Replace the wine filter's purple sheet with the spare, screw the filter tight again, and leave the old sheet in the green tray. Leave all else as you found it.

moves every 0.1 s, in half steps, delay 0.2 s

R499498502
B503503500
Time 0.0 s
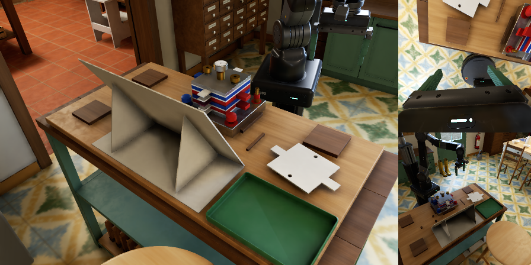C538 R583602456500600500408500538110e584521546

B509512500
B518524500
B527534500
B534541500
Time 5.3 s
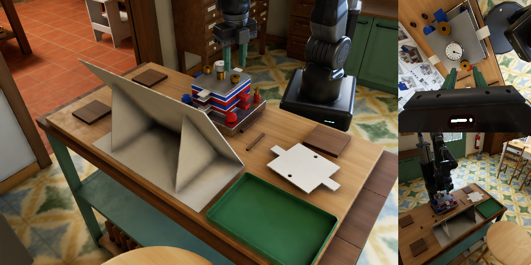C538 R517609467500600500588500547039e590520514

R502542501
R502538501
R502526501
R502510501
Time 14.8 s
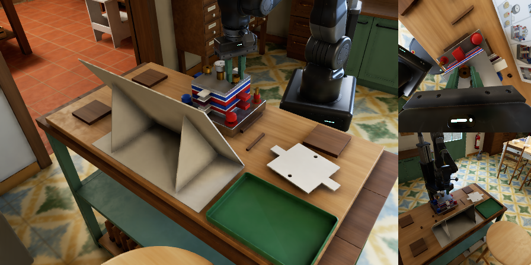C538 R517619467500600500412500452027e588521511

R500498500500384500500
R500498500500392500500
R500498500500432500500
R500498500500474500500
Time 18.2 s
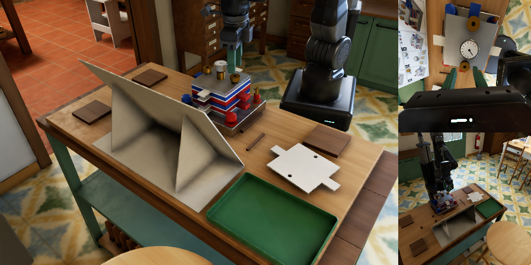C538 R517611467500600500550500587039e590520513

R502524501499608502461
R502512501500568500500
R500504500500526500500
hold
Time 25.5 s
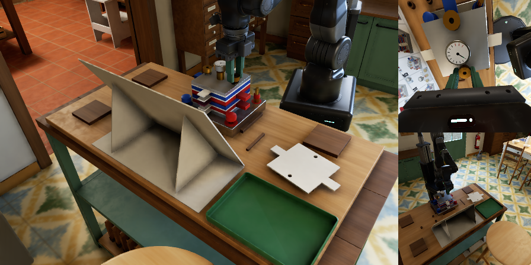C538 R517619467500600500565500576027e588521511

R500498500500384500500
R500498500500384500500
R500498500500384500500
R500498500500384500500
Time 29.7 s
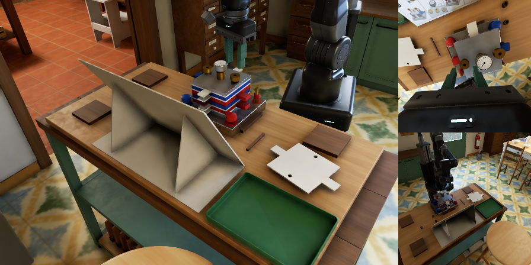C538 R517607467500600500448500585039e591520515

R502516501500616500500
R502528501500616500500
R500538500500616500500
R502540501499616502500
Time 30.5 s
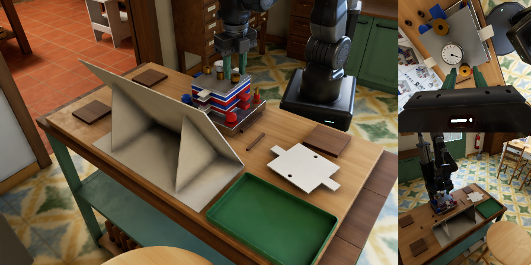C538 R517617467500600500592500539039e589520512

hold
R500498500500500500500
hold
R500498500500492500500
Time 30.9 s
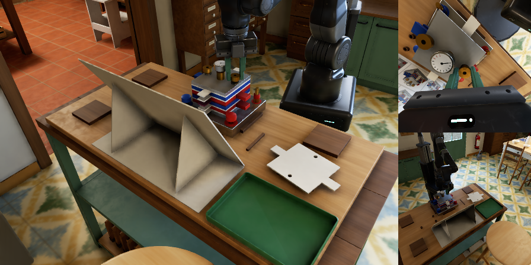C538 R517618467500600500599500510027e588520512

R500498500500452500500
R500498500500410500500
R500498500500388500500
R500498500500384500500
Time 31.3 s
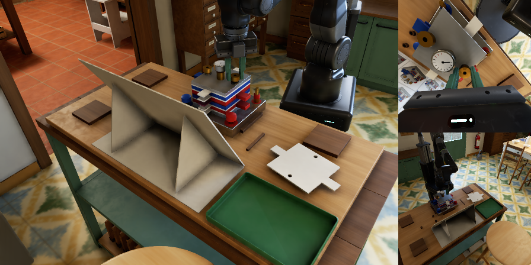C538 R517618467500600500597500524027e588521511

R500498500500384500500
R500498500500384500500
R500498500500384500500
R500498500500384500500
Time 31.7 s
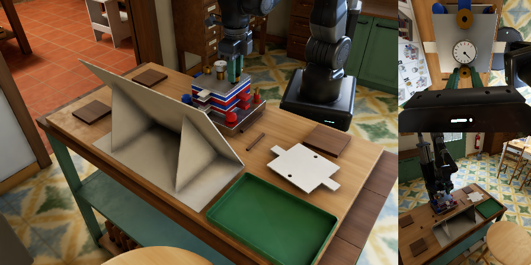C538 R517618467500600500547500588027e588520512

R500498500500384500500
R500498500500384500500
R500498500500384500500
R500498500500384500500
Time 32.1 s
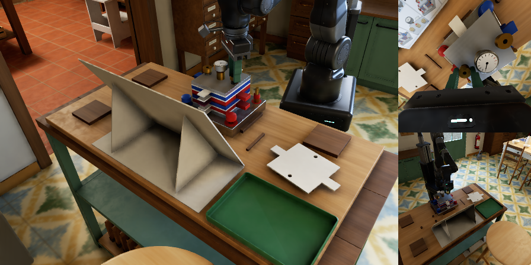C538 R517618467500600500464500593027e588520512

R500498500500384500500
R500498500500384500500
R500498500500384500500
R500498500500384500500
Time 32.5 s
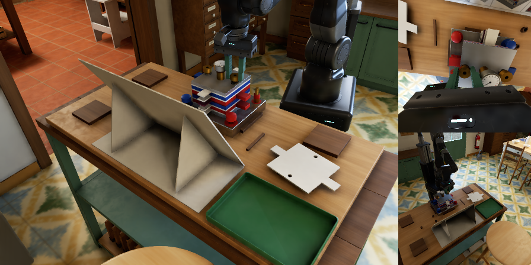C538 R517618467500600500406500534027e588520512

R500498500500386500500
R499498502500386500500
R499498502500384500500
R499498502500384500500
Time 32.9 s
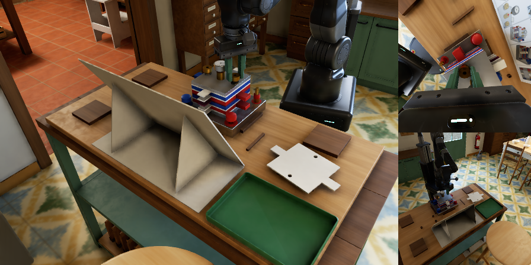C538 R517618467500600500412500452027e588520512

R500498500500384500500
R500498500500392500500
R500498500500432500500
R500498500500474500500
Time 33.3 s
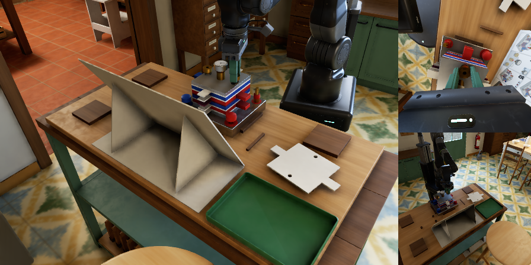C538 R517618467501600500479500402027e588521512

hold
hold
R500498500500500500512
hold
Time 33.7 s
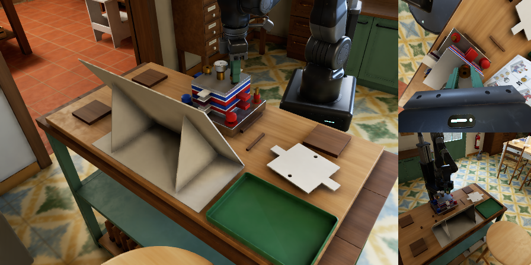C538 R517618467501600500510500401027e588521512

hold
hold
R500498500500510500500
R502492501500548500500
R502482501500590500500
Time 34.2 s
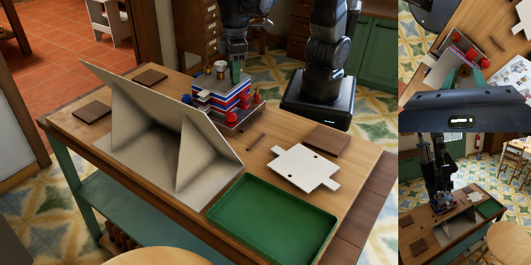C538 R517618467501600500510500401039e588521511

R502468501500612500500
R502460501500616500500
R502458501502616501500
R500462500502616501500
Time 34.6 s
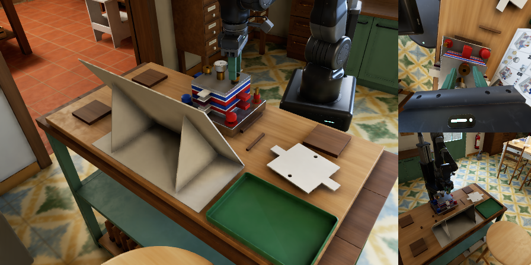C538 R517614467500600500456500410039e589520513

R502476501500616500500
R502490501500616500500
R502496501500616500500
R500498500500616500500
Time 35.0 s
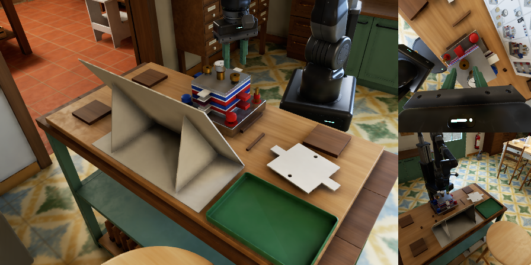C538 R517607467500600500403500474039e591520514

R500500500500616500500
R502500501500616500500
R502500501500616500500
R502500501500616500500
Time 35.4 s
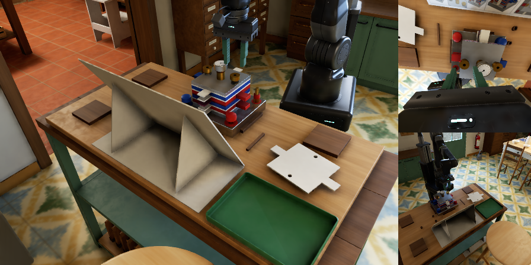C538 R517607467500600500417500556039e591520514

R500502500500614500500
R502506501500614500500
R502516501499616502500
R502528501499616502500
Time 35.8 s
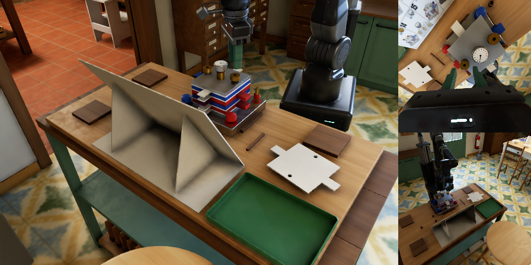C538 R517607467500600500488500599039e591520514

R502538501500616500500
R500540500500616500500
R500534500500616500500
R502524501499608502461
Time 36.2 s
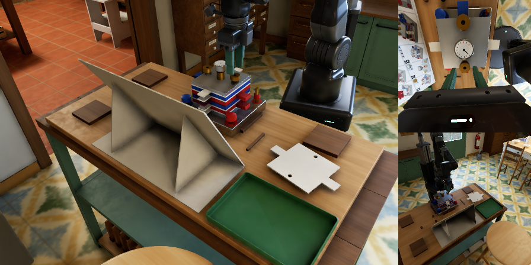C538 R517613467500600501567500574039e590520513

R502512501499568502500
hold
R502500501500504500500
R500498500
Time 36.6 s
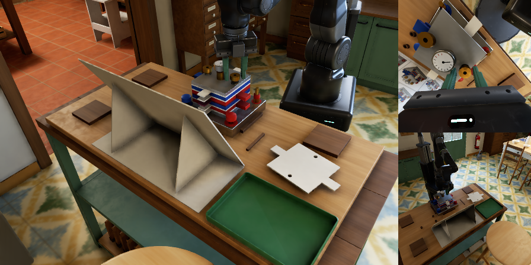C538 R517618467500600501599500511033e588521511

hold
R500498500500492500500
R500498500500456500500
R500498500500416500500
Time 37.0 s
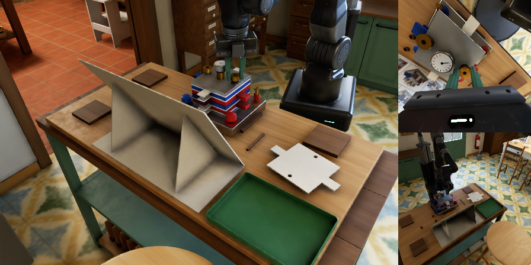C538 R517618467500600501600500509027e588521511

R500498500500398500500
R500498500500394500500
R500498500500394500500
R500498500500394500500
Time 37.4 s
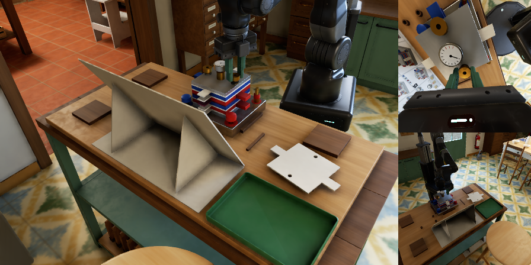C538 R517618467500600500582500557027e588520512

R500498500500394500500
R500498500500394500500
R500498500500394500500
R500498500500394500500
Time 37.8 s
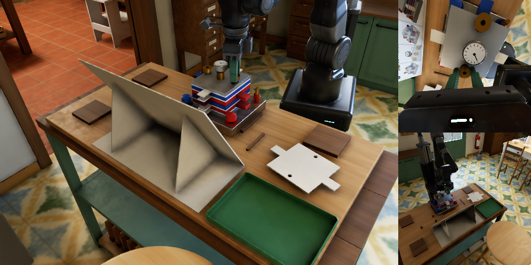C538 R517618467500600500518500598027e588520512

R500498500500394500500
R500498500500394500500
R500498500500394500500
R502498501500394500500
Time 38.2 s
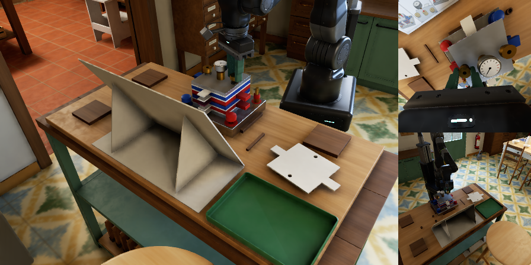C538 R517618467500600500443500582027e588520512

R502496501500394500500
R502494501500400500500
R500496500500436500500
hold
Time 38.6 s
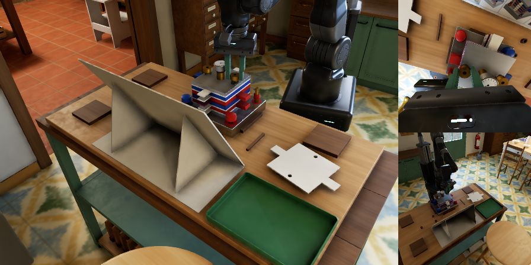C538 R517618467500600500402500518027e588520512

R502498501
hold
hold
hold
hold
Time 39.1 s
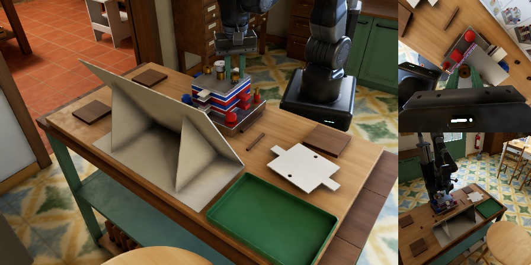C538 R517617467500600500400500490027e588520512

R502498501
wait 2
R502488501
R502474501
R502456501
R504446502
R512452499
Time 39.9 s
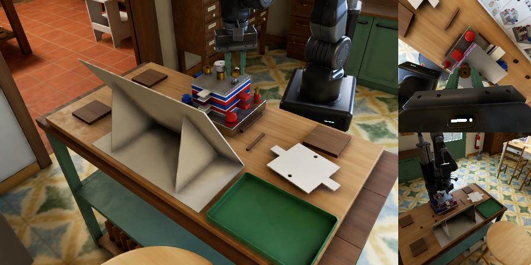C538 R517614467500600500400500490027e589520513

R522472494
R540504489
R558532486
R570552485
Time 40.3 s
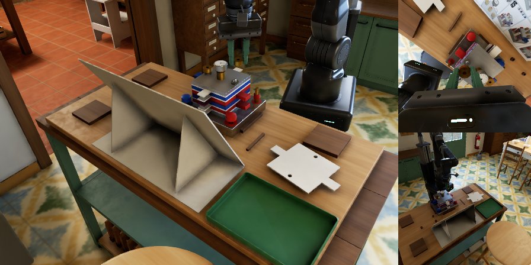C538 R520606466500600500400500490027e593519516

R575564483
R578570482
R575574483
R568578484
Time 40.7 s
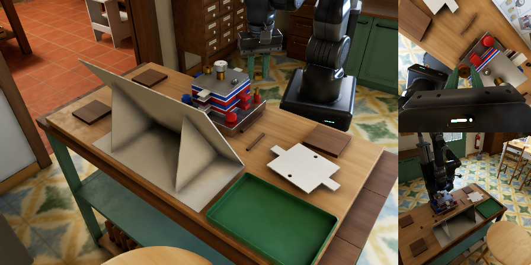C538 R535618463500600500400500491027e597519518

R561584485
R546586490
R529582493
R514568498
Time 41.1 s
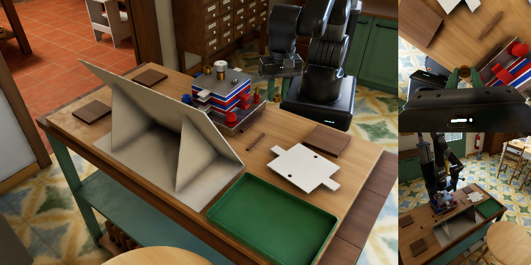C538 R549635459500600500400500490027e597519515

R504552500
R502536501
R499522502500500500512
R499510502
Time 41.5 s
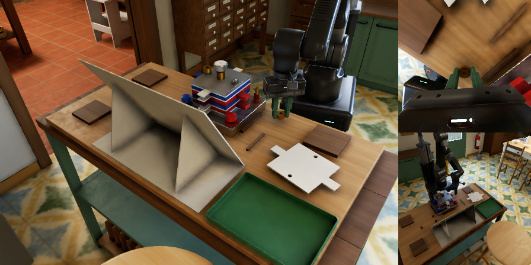C538 R551649458500600500400500491027e593521505

hold
hold
hold
hold
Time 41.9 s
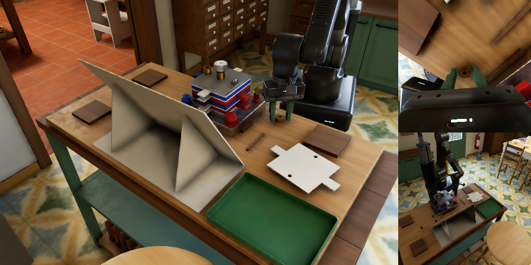C538 R551651459500600500400500491039e591522502

R502488501
R500474500
R497452501499504502500
R491432505500514500500
R476416514500540500500
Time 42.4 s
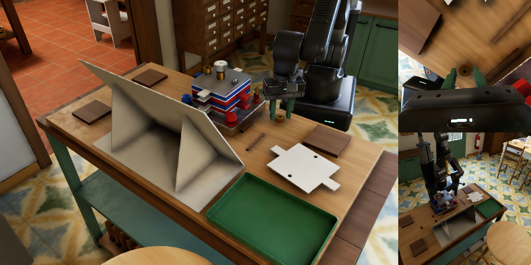C538 R551649458500600500400500491039e592521504

R459410519500566500500
R447410525500584500500
R440414526500594500500
R435422528502602501500
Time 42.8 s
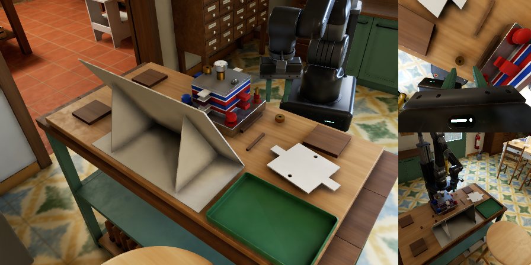C538 R546632461500600499402500518039e597519516

R432430531503604499500
R432438531501606498500
R432446531500606500500
R432452531502606501500
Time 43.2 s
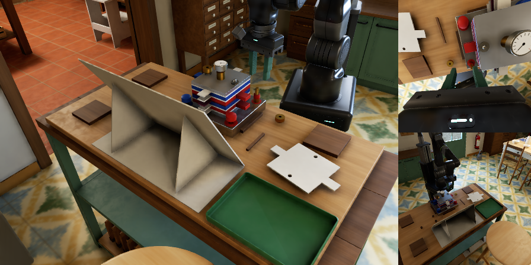C538 R533615467500600500439500579039e598519520

R431460533502606501500
R429468532502606501500
R428476534500606500500
R426488533499604502500
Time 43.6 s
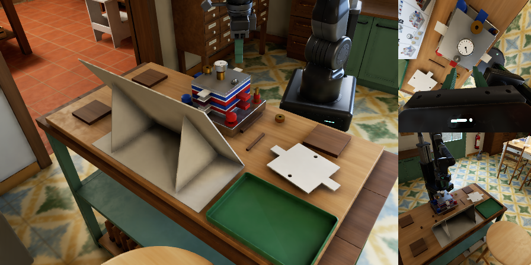C538 R518605474500600500514500599039e594519518

R426504533501598503500
R443528525502570501500
R464550517500538500500
R483564508500516500500
